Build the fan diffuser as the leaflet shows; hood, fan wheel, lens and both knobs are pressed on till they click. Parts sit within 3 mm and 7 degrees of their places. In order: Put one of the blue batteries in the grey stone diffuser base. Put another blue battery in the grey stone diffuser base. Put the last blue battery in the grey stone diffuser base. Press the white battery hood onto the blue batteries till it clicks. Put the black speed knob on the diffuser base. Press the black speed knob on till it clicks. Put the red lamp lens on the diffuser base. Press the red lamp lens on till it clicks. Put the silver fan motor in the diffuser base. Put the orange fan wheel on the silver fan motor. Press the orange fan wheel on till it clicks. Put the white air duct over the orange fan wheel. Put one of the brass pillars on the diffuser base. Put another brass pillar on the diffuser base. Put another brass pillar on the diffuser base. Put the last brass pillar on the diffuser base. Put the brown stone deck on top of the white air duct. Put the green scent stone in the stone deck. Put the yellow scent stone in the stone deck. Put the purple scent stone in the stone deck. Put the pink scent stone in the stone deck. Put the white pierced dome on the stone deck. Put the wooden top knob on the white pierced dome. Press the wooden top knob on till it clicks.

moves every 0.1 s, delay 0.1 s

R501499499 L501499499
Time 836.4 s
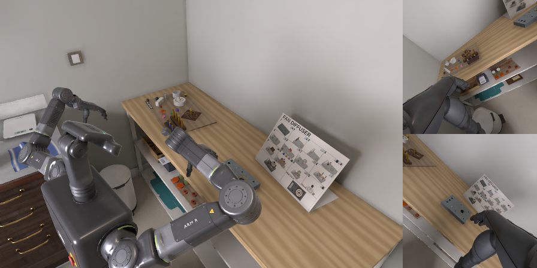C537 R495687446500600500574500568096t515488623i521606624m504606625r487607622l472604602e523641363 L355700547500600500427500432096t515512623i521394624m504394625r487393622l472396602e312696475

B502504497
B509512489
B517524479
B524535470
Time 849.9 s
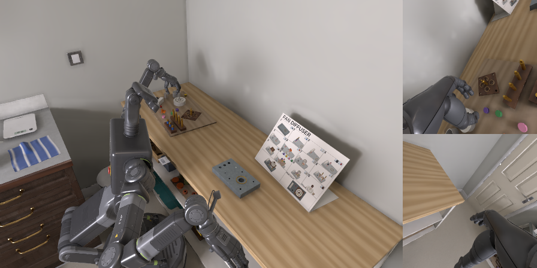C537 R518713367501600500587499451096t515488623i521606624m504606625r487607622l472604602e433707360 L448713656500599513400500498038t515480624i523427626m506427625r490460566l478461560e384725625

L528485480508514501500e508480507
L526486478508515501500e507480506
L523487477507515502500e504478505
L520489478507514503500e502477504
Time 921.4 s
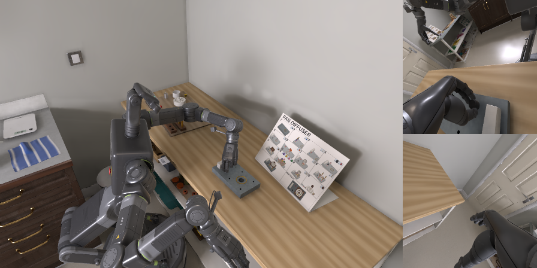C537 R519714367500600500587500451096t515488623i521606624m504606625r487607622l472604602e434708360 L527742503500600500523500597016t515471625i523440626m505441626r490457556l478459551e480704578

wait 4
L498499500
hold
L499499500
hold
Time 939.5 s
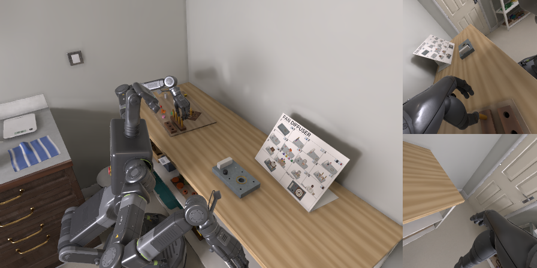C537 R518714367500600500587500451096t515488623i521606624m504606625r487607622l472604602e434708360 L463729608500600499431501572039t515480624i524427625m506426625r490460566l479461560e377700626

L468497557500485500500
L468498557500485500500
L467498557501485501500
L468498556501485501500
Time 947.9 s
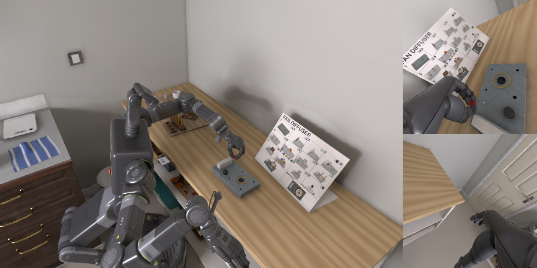C537 R519714367500600500587500451096t515488623i521606624m504606625r487607622l472604602e434708360 L541735515499600500401499513005t515464624i524445625m506444625r490457556l478458551e475695588

L502524498
L499515502
L499504501
hold
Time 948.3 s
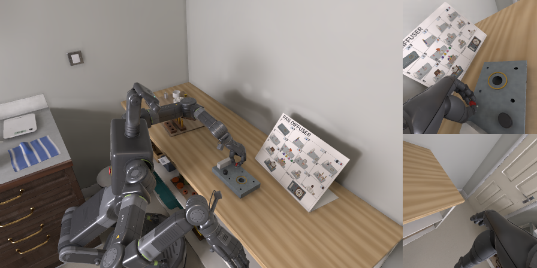C537 R519714367500600500587500451096t515488623i521606624m504606625r487607622l472604602e434708360 L542744513500600500401500513005t515464624i524445625m506444625r490457556l478458551e477701585

hold
hold
hold
L498499502
L497499502
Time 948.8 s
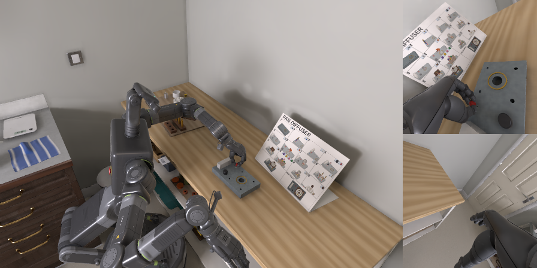C537 R519714367500600500587500451096t515488623i521606624m504606625r487607622l472604602e434708360 L542744513500600500401500513005t515464624i524445625m506444625r490457556l478458551e477701585

hold
L498498501
Lt500488496
hold
hold
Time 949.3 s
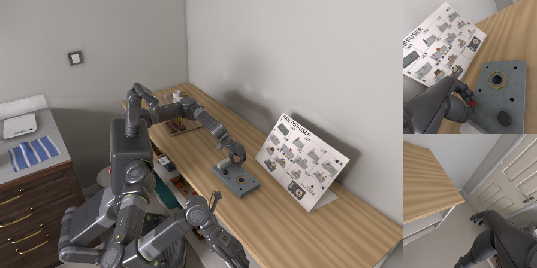C537 R519714367500600500587500451096t515488623i521606624m504606625r487607622l472604602e434708360 L542744513500600500401500513005t515464624i524445625m506444625r490457556l478458551e477701586

hold
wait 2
L498502499
L498505499
L498508499
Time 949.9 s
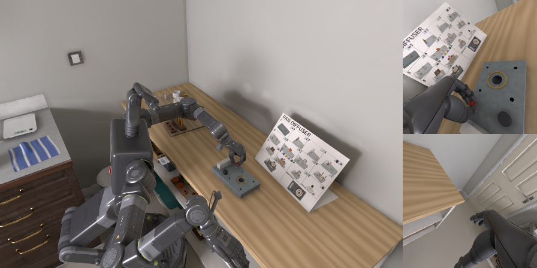C537 R519714367500600500587500451096t515488623i521606624m504606625r487607622l472604602e434708360 L542744513500600500401500513005t514464624i523445625m506444625r490457556l478458551e477701585

L498509500
L498506500
hold
hold
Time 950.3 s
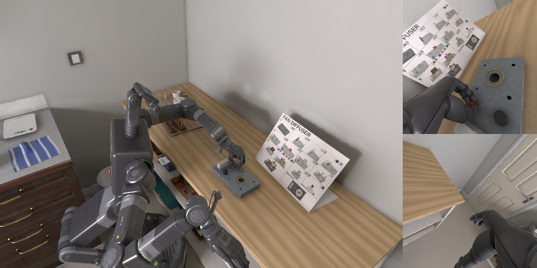C537 R519714367500600500587500451096t515488623i521606624m504606625r487607622l472604602e434708360 L541747513500600500401500513005t514464624i523445625m506444625r490457556l478458551e477703585

L499500501
hold
L499500501
L499501501
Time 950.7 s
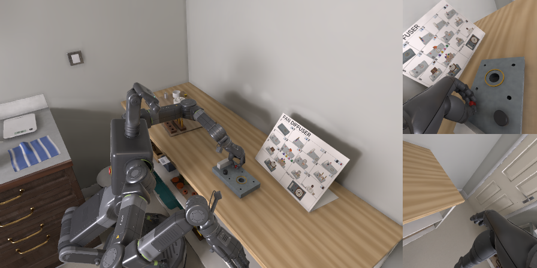C537 R519714367500600500587500451096t515488623i521606624m504606625r487607622l472604602e434708360 L541747513500600500401500513005t514464624i523445625m506444625r490457556l478458551e477703585

hold
hold
L499500501t501491497i499505498m500505497
L499499501t500497499i500502499m500502499
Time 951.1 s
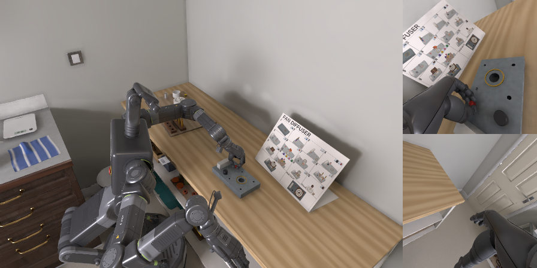C537 R519714367500600500587500451096t515488623i521606624m504606625r487607622l472604602e434708360 L541748513500600500401500513005t514464624i523445625m506444625r490457556l478458551e477703585

Lt500501500i500499500m500499500
Lt500501500i500498500m500499500
Lt500501500i500498500m500498500
Lt500502500i500497500m500497500
L499498500t500506500i500492500m500493500r500501501l500501501
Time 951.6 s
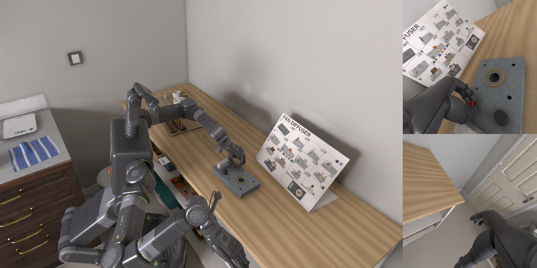C537 R519714367500600500587500451096t515488623i521606624m504606625r487607622l472604602e434708360 L541748513500600500401500513009t514467624i524443625m506442625r490457556l478458551e477703585

L499495500t501506500m500493500r500503503l500500503
L499489500t501503500m500496500r500502506l500501504
L499485501l501503504
L499488501r500500503l501502505e501491499
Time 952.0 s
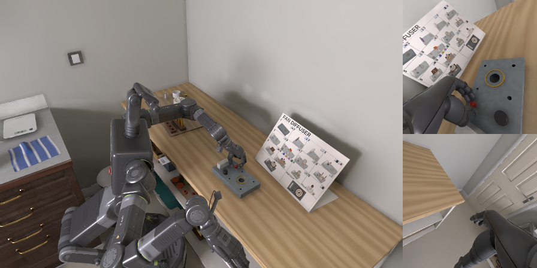C537 R519714367500600500587500451096t515488623i521606624m504606625r487607622l472604602e434708360 L541746513500600500401500513022t515472624i524436625m506435625r490460559l478459554e477702585

Lr500500502
Lr500500502
Lr500500502l500500502
Lr500500502
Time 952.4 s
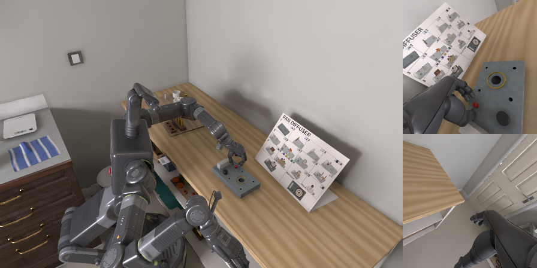C537 R519714367500600500587500451096t515488623i521606624m504606625r487607622l472604602e434708360 L541743513500600500401500513021t515471624i524435625m506435625r490460563l479461558e477700585

Lr500500502
L499498500r500500502
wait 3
L499498502t500496500i500504500m500504500
L499497502
L499497502t500496500i500504500m500504500
Lt500496500i500504500m500504500
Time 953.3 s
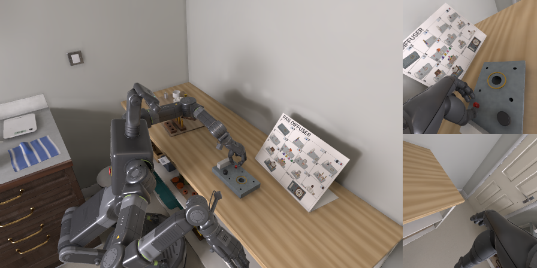C537 R519714367500600500587500451096t515488623i521606624m504606625r487607622l472604602e434708360 L541743513500600500401500513016t515469624i524438625m506438625r490460566l478461560e477700586

Li500504500m500504500
Lt500496500i500505500m500504500
Lt500496500i500505500m500505500
Lt500496500i500505500m500504500
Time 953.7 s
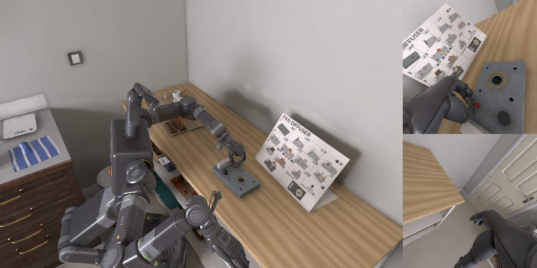C537 R519714367500600500587500451096t515488623i521606624m504606625r487607622l472604602e434708360 L541743513500600500401500513007t515465624i524443625m506443625r490460566l478461560e477700586

L499501501t500496500i500505500m500505500
L499504500t500496500i500504500m500504500
L499506500t500496500
L499506500t500499500m500501500
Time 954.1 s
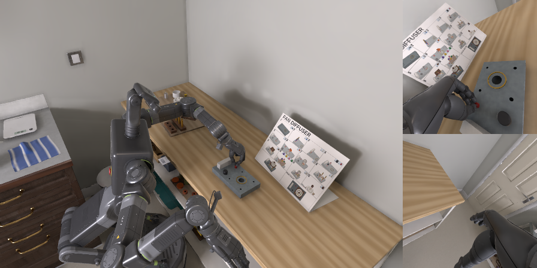C537 R519714367500600500587500451096t515488623i521606624m504606625r487607622l472604602e434708360 L541743513500600500401500513000t515460624i524448626m506448625r490460566l478461560e477700586

L499506501t501493497i499505498m500504498r500500499l501500499
L498509501t501486495i498507497m500506497r500500497l501500497
L498511500t502482493i497509496m499508496
L498513500r500500497
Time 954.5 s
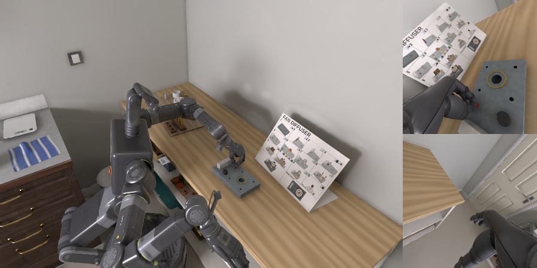C537 R519714367500600500587500451096t515488623i521606624m504606625r487607622l472604602e434708360 L542745513501600500401501513000t515459624i524451625m506450624r490460565l479461559e477702586

L498515500t501486495i498506498m499506498r500500497l501500497
L498516501t502488496
L499517501t502487495r500500497
Lt502486495i498507497m500505498r500500497l500499498
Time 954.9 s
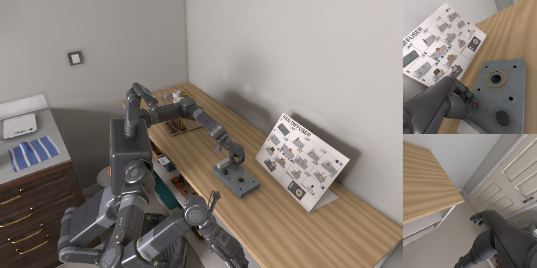C537 R518714367500600500587500451096t515488623i521606624m504606625r487607622l472604602e434708360 L541745513502600500401502513000t515457623i524450625m505452624r490460561l479461555e477702586

hold
Lt502485494i498508496m500506497r500499498l500499498
L499515500t502486494i498508497m500505497
L499511501t501496498i499499500m501496500r500500501l500500501
L499506501t500515501i500483502m501480502r499500504
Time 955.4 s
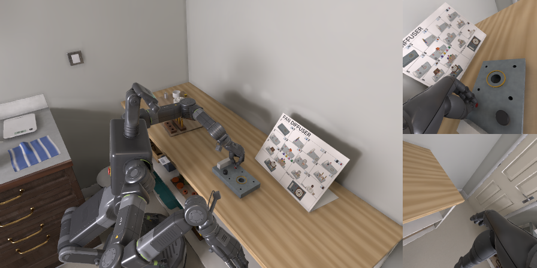C537 R518714367500600500587500451096t515488623i521606624m504606625r487607622l472604602e434708360 L541745513501600500401501513000t515456623i525451625m505451623r491459558l479460552e477702586

L500501501t500529502i500472501m501476502l500501504
L500496501t500532502i500471500m501469503r500500507
L500491500i499479498m500478501r500499504
L498487502t500508499i499492499m500490500r500499503l500500502
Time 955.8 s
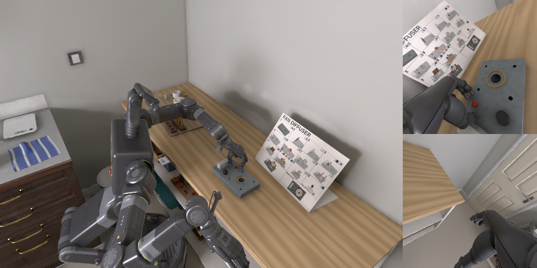C537 R519714367500600500587500451096t515488623i521606624m504606625r487607622l472604602e434708360 L541745513500600500401500513044t515483625i524423626m506424625r490460564l479461556e477702586

L494479509500498500500i500498500m500498500r500500501e497486505
L489473518500497500500t500499500i500501500m500501500l500500502e492482513
L480480534500494500500i500501500e483488527
L472492548500492500500m500501500l500500502e474497539
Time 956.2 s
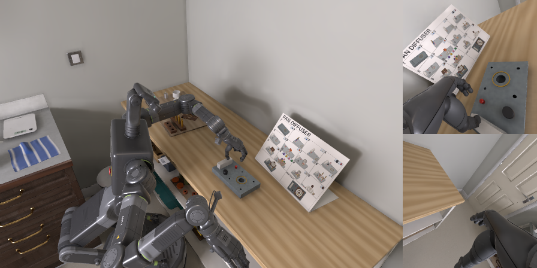C537 R519714367500600500587500451096t515488623i521606624m504606625r487607622l472604602e434708360 L539736518500600500401500510053t515487624i524419625m506419625r490460566l478461558e475697589

L469498556500490500500e468501544
L469499556500490500500e465501542
L468499556500490501500l501500500e461501540
L468499555500491501500e457502537
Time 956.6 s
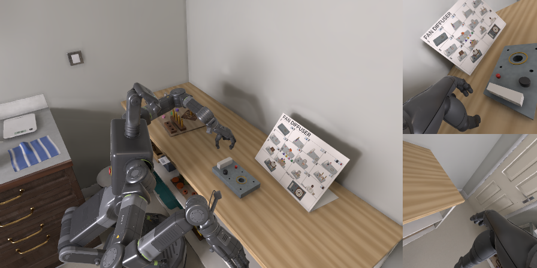C537 R519714367500600500587500451096t515488623i521606624m504606625r487607622l472604602e434708360 L526735541501600500400501496052t515487624i524419625m506420625r490460566l478461560e462696606

L468499555500491501500e454502534
L468500556500490501500e451502531
L468500556500490500500e448502527
L469499555501490500500e447503523
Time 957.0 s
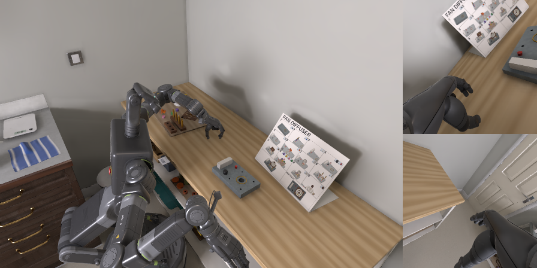C537 R519714367500600500587500451096t515488623i521606624m504606625r487607622l472604602e434708360 L512735564500600499402500482052t515487624i524419625m506420625r490460566l479461560e442697621

L469499556501490501500e443502520
L469500556500491501500
L469500555500491500500
L468500556500490500500
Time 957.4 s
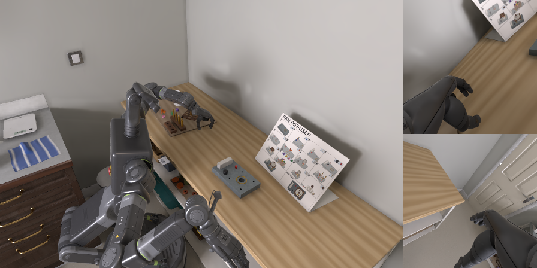C537 R519714367500600500587500451096t515488623i521606624m504606625r487607622l472604602e433708360 L499735587500600500405500468052t515487624i524419625m506420625r490460566l479461560e418698629

L469499556500490500500
L469499555500490501500
L469499555500490501500
L470500555500490500500
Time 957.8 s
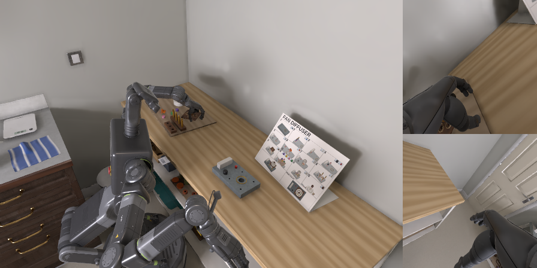C537 R518714367500600500587500451096t515488623i521606624m504606625r487607622l472604602e433708360 L485735611500600500411500454052t515487624i524419625m506420625r490460566l479461560e394700630

L470500555500490500500
L470499556501490500500e464502490
L470499556501491500500e470505490
L470500555500491500500
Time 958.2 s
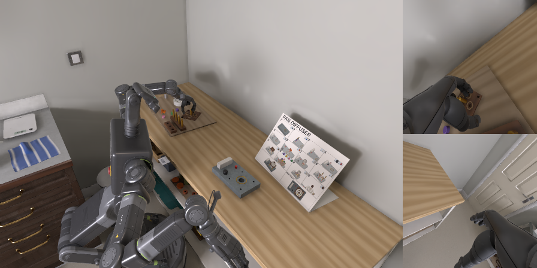C537 R518714367500600500587500451096t515488623i521606624m504606625r487607622l472604602e434708360 L472735634500600500418500442052t515487624i524419625m506420625r490460566l479461560e376700626

L469500555500490500500
L469500555500490501500
L470499555501490501500
L471499554501490500500
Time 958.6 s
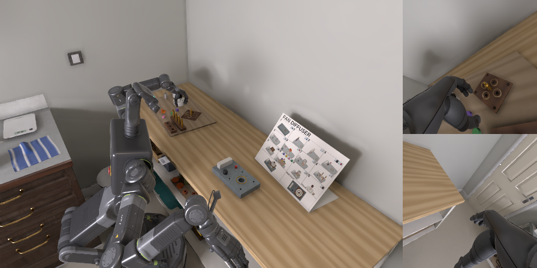C537 R518713367500600500587500451096t515488623i521606624m504606625r487607622l472604602e434708360 L459735658500600499427499431052t515487624i524419625m506420625r490460566l479461560e367701622

L471500554500490500500
L470499556500490500500e500503500
L470499555501491500500e504503502
L470499555501490500500e508501504
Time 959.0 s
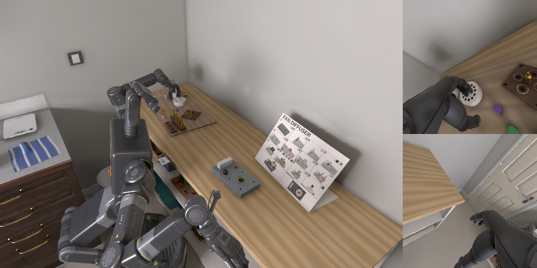C537 R518713367500600500587500451096t515488623i521606624m504606625r487607622l472604602e434708360 L445735681500600499438500422052t515487624i524419625m506420625r490460566l479461560e365701621

L471500554501490501500e514499507
L471499554501490501500
L471499554501491500500
L474500550501491500500
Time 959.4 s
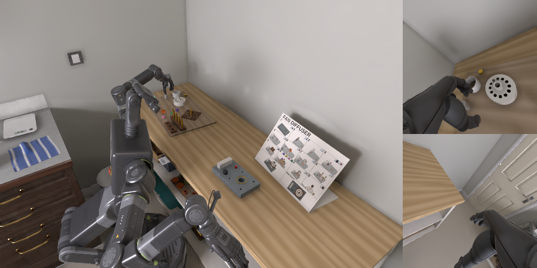C537 R518713367500600500587500451096t515488623i521606624m504606625r487607622l472604602e434708360 L432735704500600499450499413052t515487624i524419625m506420625r490460566l479461560e370701624

L482506536501493500500
L490511521501496501500
L497508508
hold
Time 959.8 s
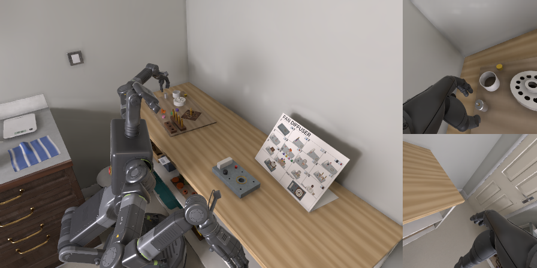C537 R518713368500600500587500451096t515488623i521606624m504606625r487607622l472604602e434708360 L424738717500600499457499410052t515487624i524419625m506420625r490460566l479461560e379701627

hold
hold
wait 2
L502500499
L503500499
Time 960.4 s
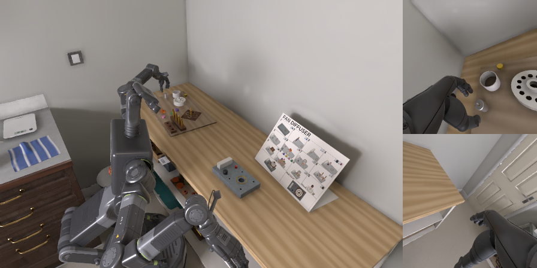C537 R518713367500600500587500451096t515488623i521606624m504606625r487607622l472604602e434708360 L424738717500600500457500410052t515487624i524419625m506420625r490460566l479461560e379701627

hold
L502499499
hold
hold
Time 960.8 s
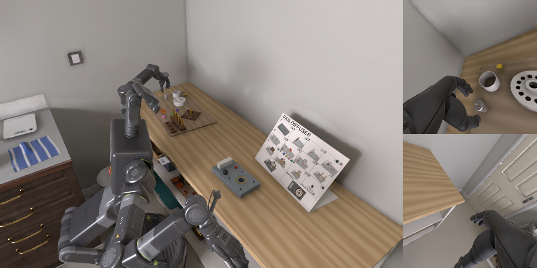C537 R518713367500600500587500451096t515488623i521606624m504606625r487607622l472604602e434708360 L425738717500600500457500410052t515487624i524419625m506420625r490460566l479461560e380701627

hold
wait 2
L501510500t500495500i500505500m500505500
L501520500
L501520500t500495500i500505500m500505500
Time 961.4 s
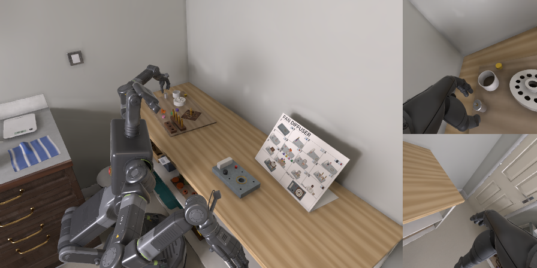C537 R518713367500600500587500451096t515488623i521606624m504606625r487607622l472604602e434708360 L425741717500600500457500410048t515485624i524422625m506422625r490460566l479461560e379701627

L501515500t500496500i500505500m500505500
L501508500t500496500i500505500m500505500
Lt500496500i500505500m500505500
Lt500496500i500505500m500505500
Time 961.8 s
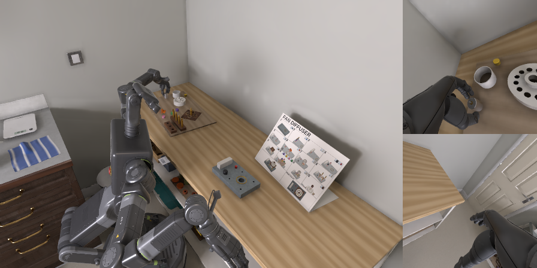C537 R518713367500600500587500451096t515488623i521606624m504606625r487607622l472604602e434708360 L425747717500600500457500410036t515480624i524428625m506428625r490460566l479461560e379701627

Lt500496500i500504500m500505500
Lt500495500i500505500m500505500
Lt500495500i500505500m500505500
Lt500495500i500505500m500505500
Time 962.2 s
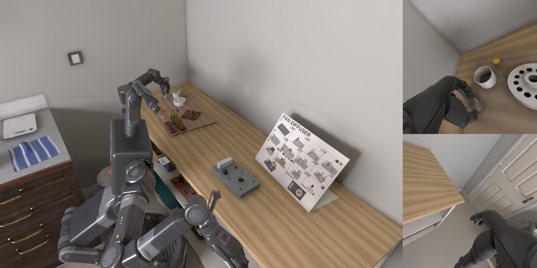C537 R518713367500600500587500451096t515488623i521606624m504606625r487607622l472604602e434708360 L425747717500600500457500410026t515475625i524433625m506434625r490460566l479461560e379701627

Lt500499500i500502500m500505500
Lt500494498i500502499m500502499
Lt501487496i499505498m500504497r500500497l500500498
Lt502481494i499507497m500506496
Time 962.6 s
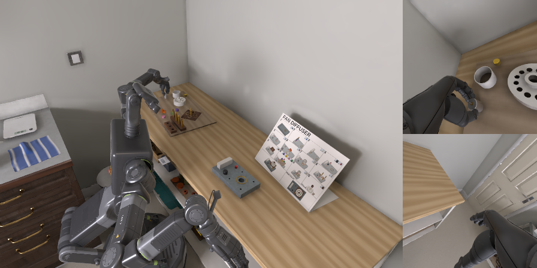C537 R518713367500600500587500451096t515488623i521606624m504606625r487607622l472604602e434708360 L425747717500600500457500410023t515474624i524436625m506436626r490460566l479461559e379701627

L500497500m500507497r500500497l501500497
L500494499t501484496i499508498m499508497r500500497
L501488499r500500497l501500498
L503475496r500500497l500500498
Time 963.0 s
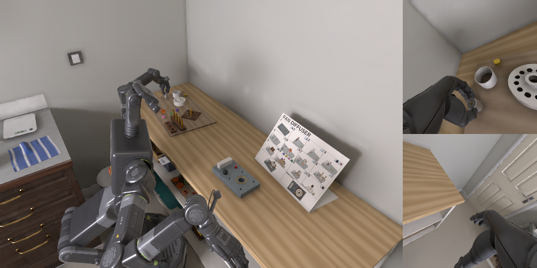C537 R518713367500600500587500451096t515488623i521606624m504606625r487607622l472604602e434708360 L425746717500600500457500410021t515471624i524435625m506436625r490460562l479461556e379701627

L506465489500502500500
L515471471500506500500r500500497l500500498
L525485453500510500500e473502490
L530494443500512500500r500499498l500499498e472504489
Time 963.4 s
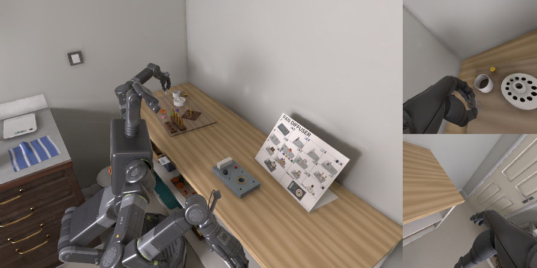C537 R518713367500600500587500451096t515488623i521606624m504606625r487607622l472604602e434708360 L430735709500600500452500412020t515471624i524435625m506436625r491460559l479461554e376700626

L531497441499513500500
L531498441499513500500
L532499441499512500500r499499499l500499499
L532498442499512500500
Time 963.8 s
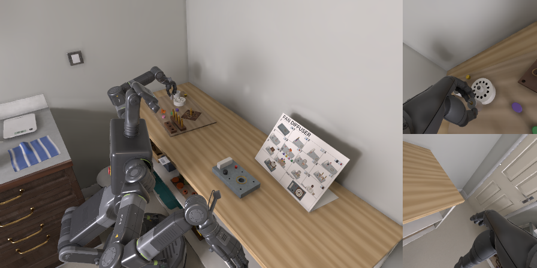C537 R518713367500600500587500451096t515488623i521606624m504606625r487607622l472604602e433708360 L442733685500600501437501422020t515471624i524436625m506436625r491459558l479460552e366701621

L533498441499513500500
L532498441499513500500r500499499l500499499e502502501
L531498442499512500500e506503503
L532498441499513500500e509502505
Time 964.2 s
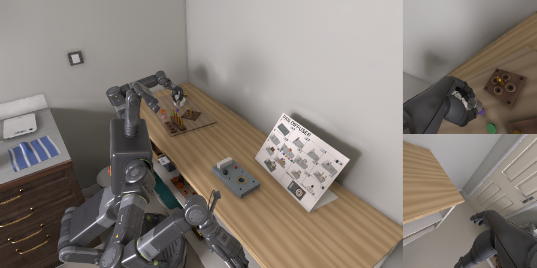C537 R518714367500600500587500451096t515488623i521606624m504606625r487607622l472604602e434708360 L456733660500600501424501435020t515471624i524436625m506436625r490458556l478458551e364701621

L531498442499513500500
L531498443499512500500
L531498443499512500500
L532498442499512500500
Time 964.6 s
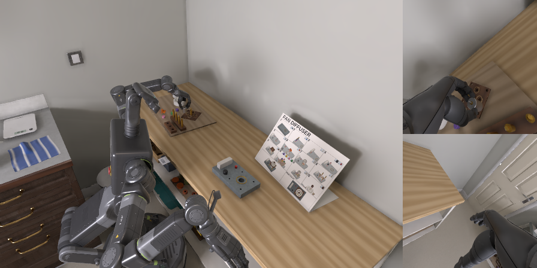C537 R518713367500600500587500451096t515488623i521606624m504606625r487607622l472604602e434708360 L469732636500600501414500449020t515471624i524436625m506436625r490458556l478458551e370701623

L531498442499513500500
L530498444499513500500
L531498443499512500500
L531497443500512500500
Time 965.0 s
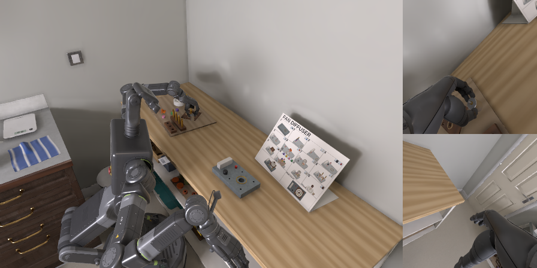C537 R518714367500600500587500451096t515488623i521606624m504606625r487607622l472604602e434708360 L482731611500600500406500466020t515471624i524436625m506436625r490458556l478458551e384700628

L530497442500512500500e551494506
L530498443500512500500
L530497443500512499500i498509497r500499500
L530498443499512500500
